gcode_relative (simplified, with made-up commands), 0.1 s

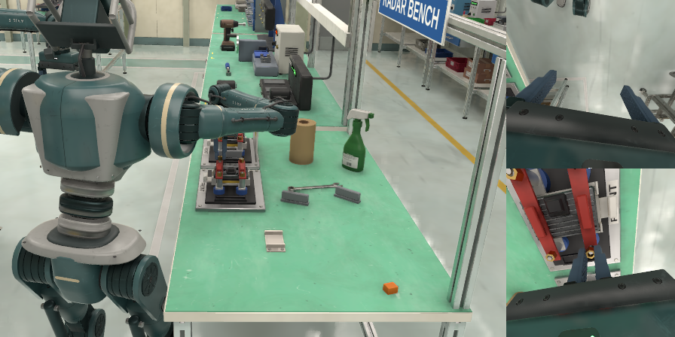R 477 -201 951, 0 0 -100, -32 95 -1, 13. L 328 256 1162, 0 0 -100, 0 100 0, 110. Base. Camera -1142 -662 1619, 90 19 -39, 22 -97 3

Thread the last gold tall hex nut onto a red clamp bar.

T1 G91 G1 X0.4 Y0.3 Z-0.6 A0.0 B0.0 C0.0 S0.0
